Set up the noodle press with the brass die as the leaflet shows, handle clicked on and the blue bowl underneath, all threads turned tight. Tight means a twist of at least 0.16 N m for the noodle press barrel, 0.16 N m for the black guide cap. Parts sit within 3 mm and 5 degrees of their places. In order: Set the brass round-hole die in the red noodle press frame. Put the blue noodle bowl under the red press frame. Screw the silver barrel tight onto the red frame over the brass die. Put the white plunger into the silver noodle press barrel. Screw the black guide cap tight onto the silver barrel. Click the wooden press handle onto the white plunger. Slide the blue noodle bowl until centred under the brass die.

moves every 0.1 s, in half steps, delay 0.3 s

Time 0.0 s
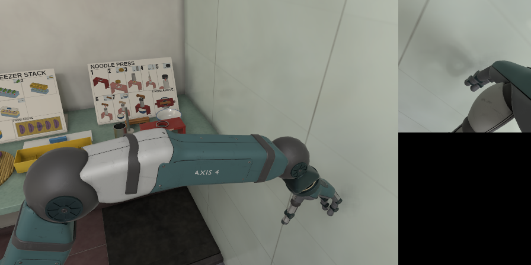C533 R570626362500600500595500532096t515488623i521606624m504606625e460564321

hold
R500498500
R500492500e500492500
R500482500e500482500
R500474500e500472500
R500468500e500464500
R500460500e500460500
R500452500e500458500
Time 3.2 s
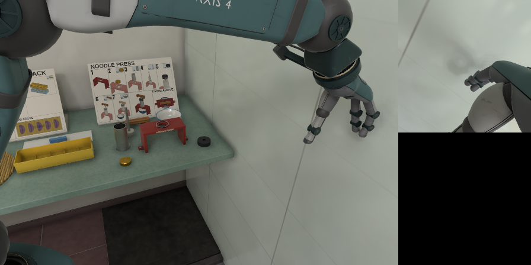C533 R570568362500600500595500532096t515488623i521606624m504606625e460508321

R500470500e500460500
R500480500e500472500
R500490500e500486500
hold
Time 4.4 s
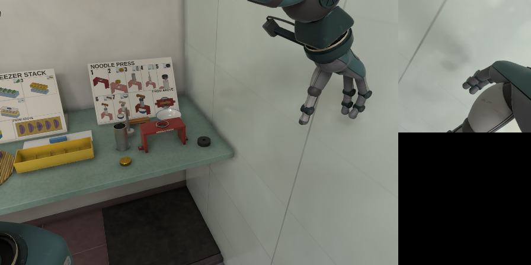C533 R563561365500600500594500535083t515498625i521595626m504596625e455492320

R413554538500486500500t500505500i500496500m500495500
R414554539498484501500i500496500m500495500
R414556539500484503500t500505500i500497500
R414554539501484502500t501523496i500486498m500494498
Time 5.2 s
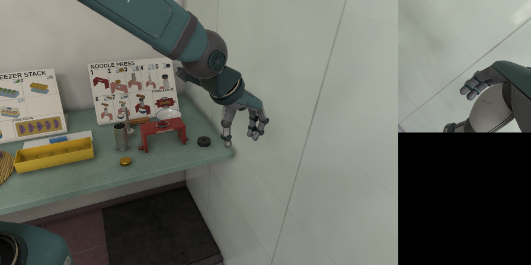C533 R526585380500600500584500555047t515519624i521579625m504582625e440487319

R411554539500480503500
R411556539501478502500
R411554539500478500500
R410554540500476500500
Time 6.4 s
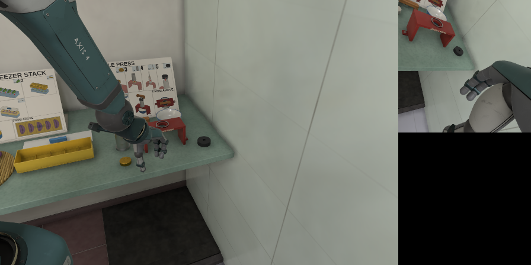C533 R469621404500600500546500589056t515511624i521582625m504582625e439492338

R408554539500476500500
R410552540500476500500
R414550536501478502500
R429540530501482502500
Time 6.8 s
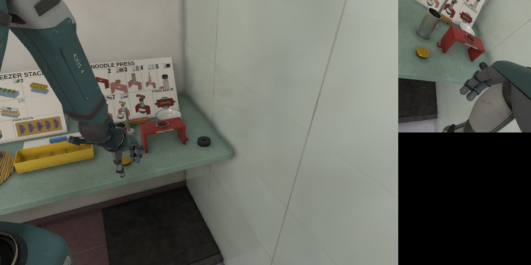C533 R450633412500600500528500596056t515511624i521582625m504582625e437498352

R450528521501488502500
R473514511501494502500
hold
hold
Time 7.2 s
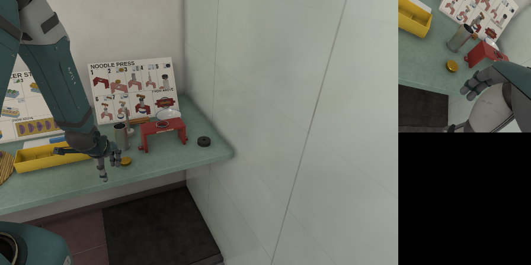C533 R433644419500600500512500599056t515511624i521582625m504582625e431507365

hold
R498500501 B504500500
B514500500
B529500500
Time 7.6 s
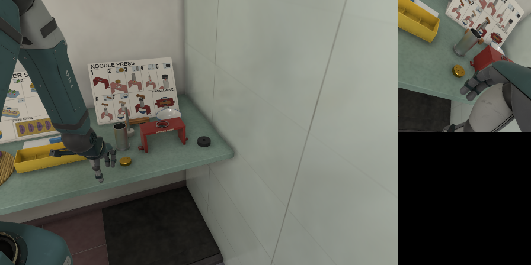C533 R430645421500600500509500600056t515511624i521582625m504582625e429508367

B543500500
B552500500
B557500500
B556500500
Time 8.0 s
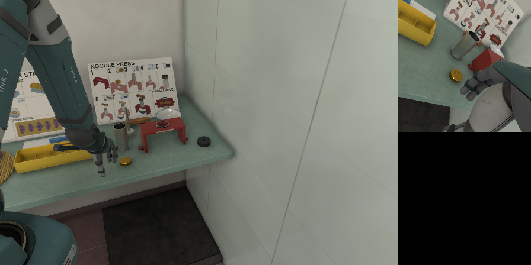C533 R430645429500600501509499600056t515511624i521582625m504582625e429508373

B551500500
B541500500
B529500500
B513500500
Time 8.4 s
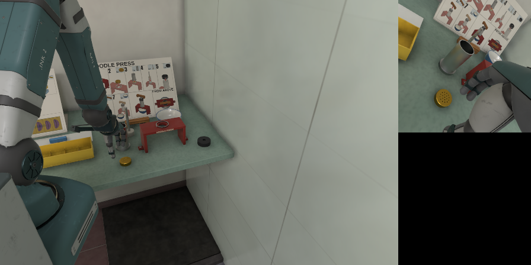C533 R432646454500600500509500600056t515511624i521582625m504582625e430508397

hold
hold
R500516503 B501500500
R499538511
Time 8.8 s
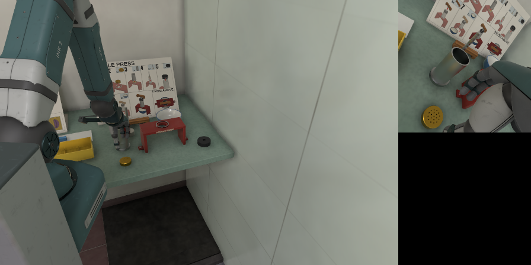C533 R432646465500600500509500600056t515511624i521582625m504582625e431508410

R497560515
R497574515500498500500
R496580511
R497576510
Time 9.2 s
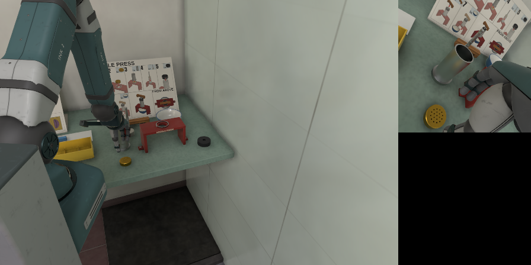C533 R432651466500600500509500600056t515511624i521582625m504582625e431512414

R499558506
R500538500
R499518498
hold
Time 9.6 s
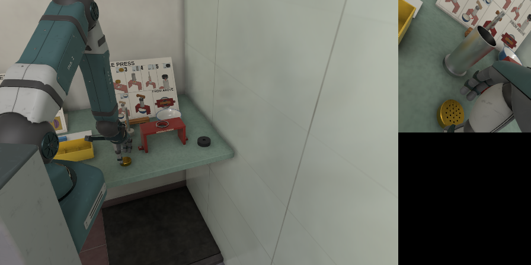C533 R431668468500600499508501600056t515511624i521582625m504582625e432526425

hold
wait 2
Rt500506500i500495500m500495500
hold
Rt500506500i500495500m500495500
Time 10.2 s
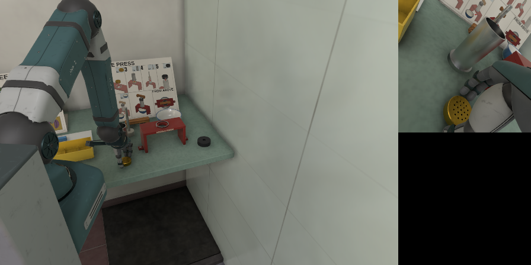C533 R431671468500600500508500600056t515511624i521582625m504582625e432531428

Rt500504500i500495500m500495500
Rt500504500i500495500m500495500
Rt500499500i500495500m500499500
Rt500504500i500498500
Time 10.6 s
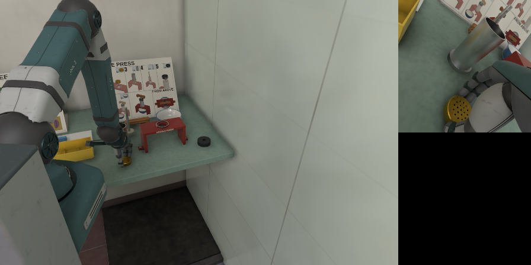C533 R431671468500600500508500600045t515517625i521577625m504577625e432531428

Rt500510498i500496499m500498499
Rt501517497i500492498m500495499
Rt501516497
Rt501516497i499489498m500493499
hold
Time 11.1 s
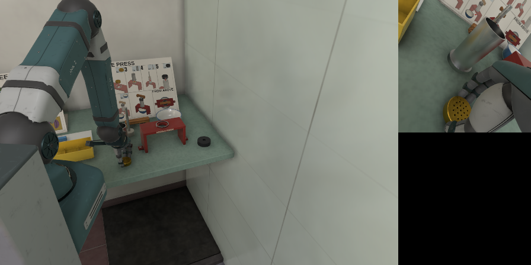C533 R431671468500600500508500600041t515518624i521574625m504575625e432531428

hold
R501478502t501514498i500491499m500495499
R502454503t501512498i500493499m501496499
R509426511
R517408522500502500500
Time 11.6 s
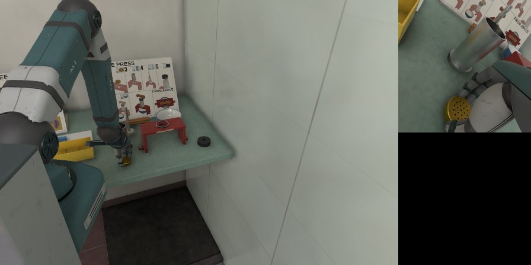C533 R431671468500600500508500600040t515519624i521574625m504574625e432531428

R530406535500506500500t501513498i499492499
R541414546500508500500t501515497i499491498m500494498
R553424558500510500500t501517497i499490498
R562434563500512500500
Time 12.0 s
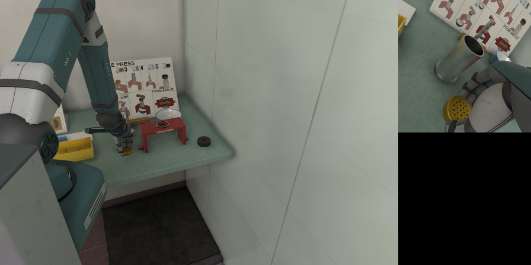C533 R433657471500600500509500600040t515519624i521574625m504575626e432519420

R569446565500512500500
R573456570500512500500
R575466571500512500500
R574474566502510499500
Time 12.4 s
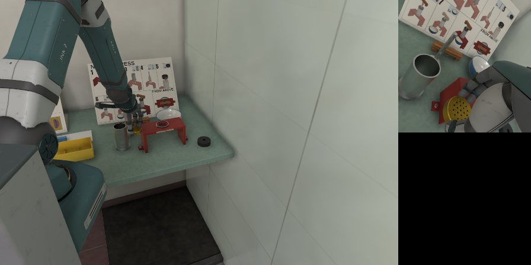C533 R444640483500600500517500599040t515519624i521574625m504574625e436510412

R561482552502508499500
R543490535502506499500
R524496517
R509498505
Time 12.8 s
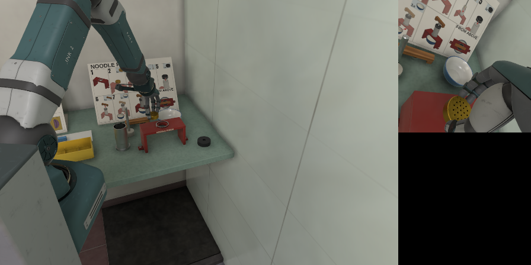C533 R460632498500600500525500597040t515519625i521574625m504574625e442513413

hold
hold
hold
hold
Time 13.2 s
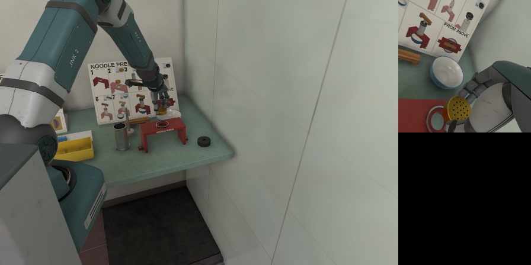C533 R465631503500600500528500596040t515519625i521574625m504574625e444516415

R500516500
R500534500
R501548502
R501552502
R502540499
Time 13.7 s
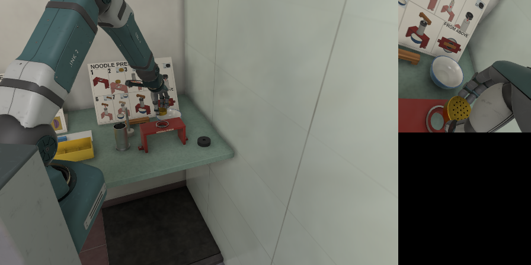C533 R466633503500600500528500596040t515519625i521574625m504574625e444516415

R502526499
R500518500
R500514500
R500508500
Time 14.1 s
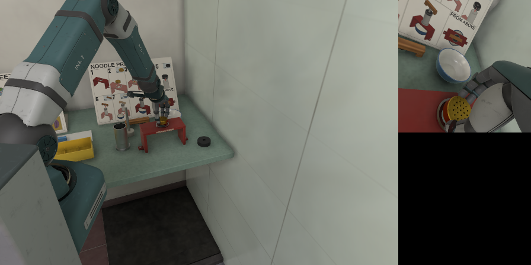C533 R466643503500600500528500596040t515519625i521574625m504574625e446523420

hold
hold
hold
Rt500512498i500492499m500496499
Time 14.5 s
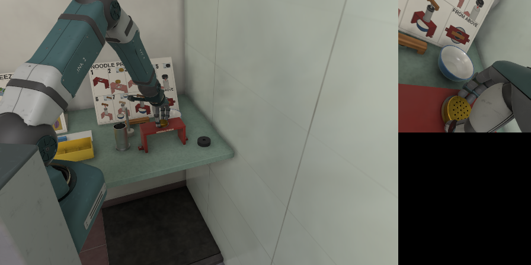C533 R466646503500600500528500596040t515519625i521574625m504574625e446525421

Rt500504500i500497500m500499500
R500498500t500499500i500501500m500501500
R500496500t500497500i500503500m500503500
R500482500t500495500i500505500m500505500
R501468504t500493500i500508500m500508500
R506464521t500495500i500506500m500505500
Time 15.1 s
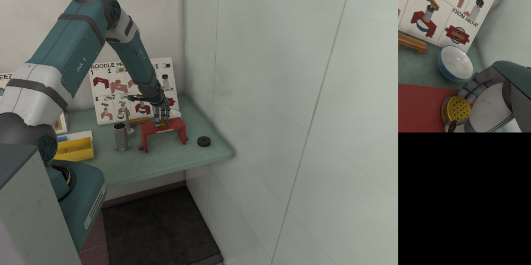C533 R466646503500600500528500596042t515518625i521575626m504575626e446525421

R511466540i500503500
R516478563
R520492584
R517508590500498500500
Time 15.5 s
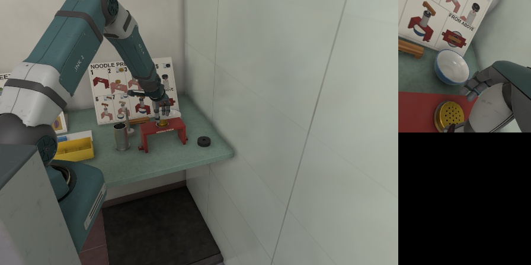C533 R466640505500600501528499596056t515511625i521582626m504582625e446522420

R511520585
R505524565
R500522543502498499500
R499514521
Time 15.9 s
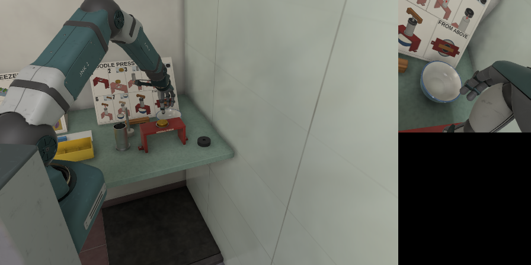C533 R470638522500600500527500596056t515511625i521583626m504582625e447532425

hold
hold
hold
Rt500507500i500495500m500494500
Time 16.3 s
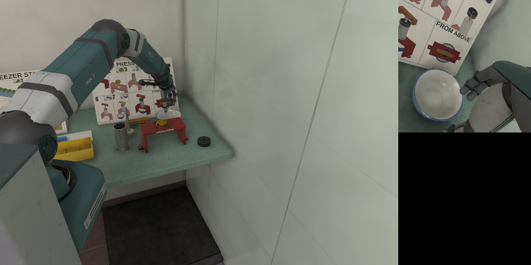C533 R471643532500600500526500597056t515511625i521583626m504582625e447544430

R498500501500500500500t500513500i500489500m500488500
R490510503500498500500i500488500m500488500
R478526504t500504499i500497499m500498499
R474548505500496500500t501519495i499487497m501493498
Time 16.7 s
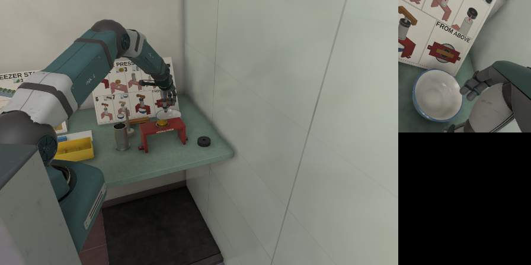C533 R471643532500600500526500597054t515512625i521582626m504581625e447544430

R475566507500496500500t500504499i500495499m500498499
R482574506t502519495i499485497m500491498
R491570502t499494502i500503501m500500501
R497554500t501508498i500495499m500497500
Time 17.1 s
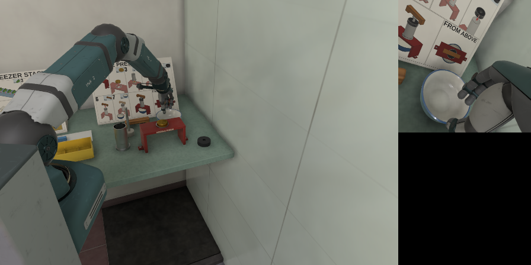C533 R467648533500600500524500597031t515525624i521570625m504572625e446548432

R500536500t499489503i501507502m500503502
R500516500m500502501
R500504500t499491502
hold
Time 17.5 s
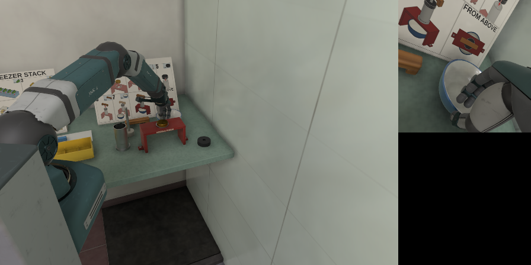C533 R465663534500600500523500597017t516533623i521563624m504567624e445560434

Ri500501500
Rt500506500i500495500m500495500
Rt500505500i500495500
Rt500505500i500495500m500495500
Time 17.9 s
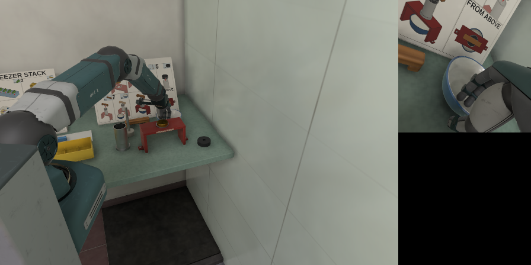C533 R464665534500600500523500597027t515526624i521568625m504568625e445562435

Rt500504500i500495500m500495500
Rt500504500i500495500m500495500
Rt500504500i500495500m500495500
Rt500504500i500495500m500494500
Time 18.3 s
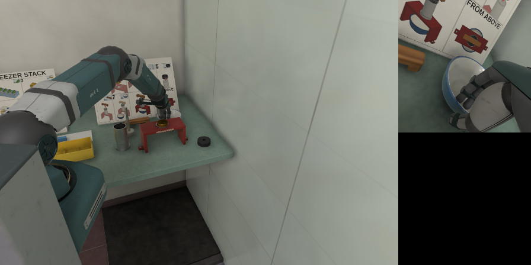C533 R465665534500600500523500597017t515531624i521563625m504563625e445562435

Rt500504500i500495500m500495500
Rt500504500i500494500m500494500
Rt500504500i500494500m500500499
Rt500502499i499497499m500498499
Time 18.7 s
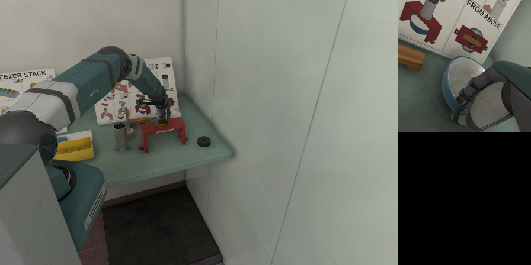C533 R465665534500600500523500597006t515535624i521557626m504557626e445562435

Rt501510497i499494497m500497498
Rt501516494i499490495m500494498
Rt502520493i499491495m500495498
Rt502522492i499490495m501494498
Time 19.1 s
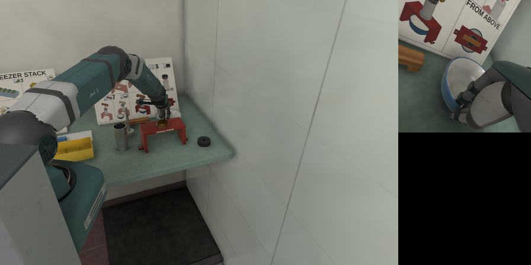C533 R465665534500600500523500597002t515536625i521553626m504554625e445562435

hold
Ri499488495
Rt502519492
hold
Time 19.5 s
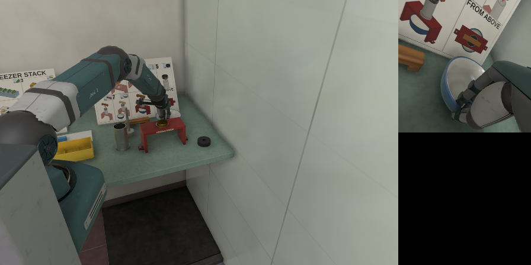C533 R464665534500600500523500597000t515538624i521552626m504553625e445562435

R500498500
R500480500
R500454500
R500424497502500499500
R503402490504500499500
R509398473507502499500t502517494m500492496
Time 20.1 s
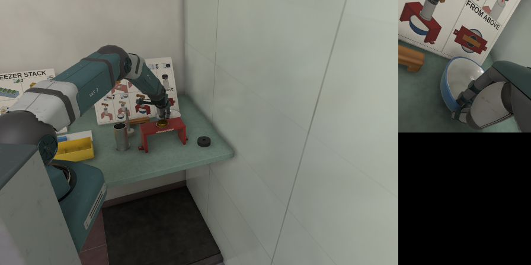C533 R465664534500600500523500597000t515538624i521552626m505553625e445560434

R517400456510504497500
R520410438515506496500
R522420424516506495500
R527436411516508495500
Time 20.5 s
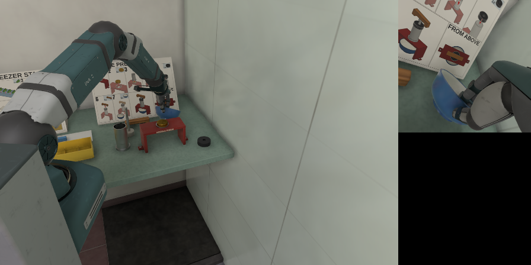C533 R466645531501600504524496597000t515540623i521553626m505554626e445542430

R528452402519510495500
R524470395519510495500
R522484392519510492500t503516494i499486494m500490495
R521502390519510492500
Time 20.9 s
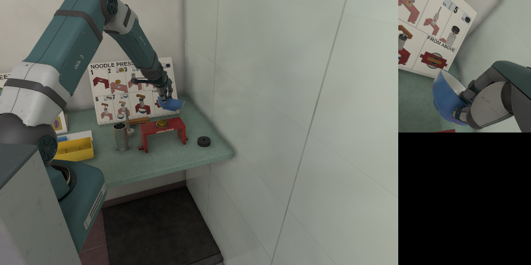C533 R471627516505599516528483595000t515540624i521553626m505554626e445520418

R519518391519510492500
R516534394518510491500
R511548397518510491500
R505562405518510491500
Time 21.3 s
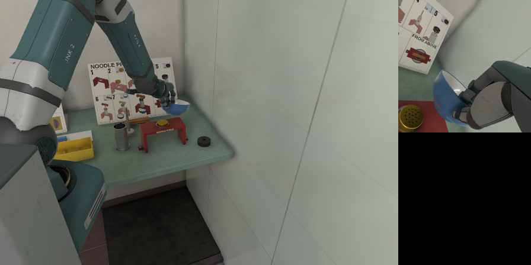C533 R475623493511595530534468588000t515540624i520553626m504553626e447508406

R501570413518508491500
R496580427517506492500
R489588440515504493500
R481588466512500493500
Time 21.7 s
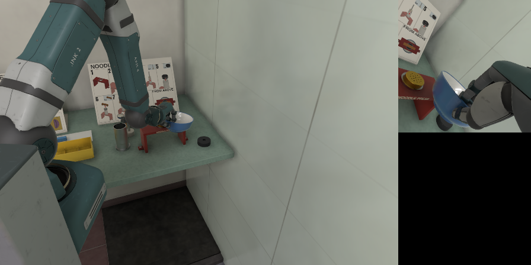C533 R477633470520588542538453580000t515540624i520553626m504553626e453513409

R477580493511496494500
R473564524509492495500
R471546548508488497500
R471528563503488498500
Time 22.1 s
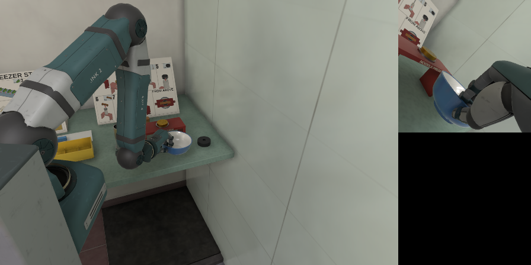C533 R475651458526582551537443574000t515540624i520553626m504553626e461537422

R473518569502488499500
R475510562502490499500
R479508552500492500500
R482508545501494502500
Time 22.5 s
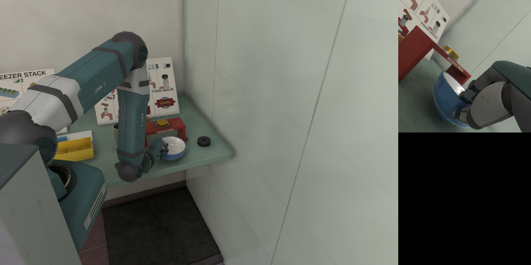C533 R469663467523579556530439573000t515540624i520553626m504553626e458551429

R484506538501494502500
R490502523
hold
R498502501
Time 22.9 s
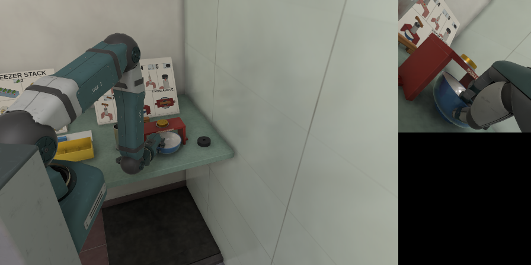C533 R465665480520579558525439575000t515540624i520553626m504553626e452553431

hold
Rt501512496i500490496m500493496
R498500501t500504499i500496499m500498499
R500498500t500499500i500501500m500501500
